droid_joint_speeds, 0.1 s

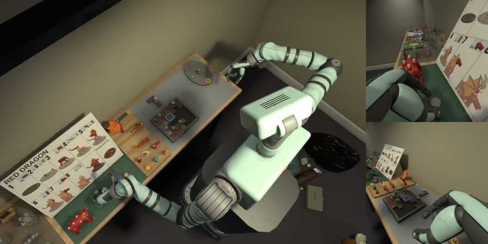R joints -17 89 18 124 140 -56 16, 342 -282 221, -26 56 -79, 91 42 0, 13, tips 13 21 105, 13 58 106, 5 37 62. L joints 6 13 23 111 5 -89 120, 435 514 49, 63 11 -77, 17 -99 0, 13, tips 13 -21 104, 13 -57 105, 5 -37 63. Torso joints 256. Base. Camera 88 426 1265, 24 -33 -91, -72 -69 6

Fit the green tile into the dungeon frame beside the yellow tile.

[0.00, 0.00, 0.00, 0.00, 0.00, 0.00, 0.00, 0.83, 0.000, 0.000, 0.000, 0.000, 0.000, 0.000, 0.000, 0.000, 0.000, -0.01, 0.06, -0.09, -0.20, -0.09, 0.17, 0.11, 0.91, 0.000, 0.000, 0.000, 0.000, 0.000, 0.000, 0.000, 0.000, 0.000, 0.001, 0.000, 0.000, 0.00]
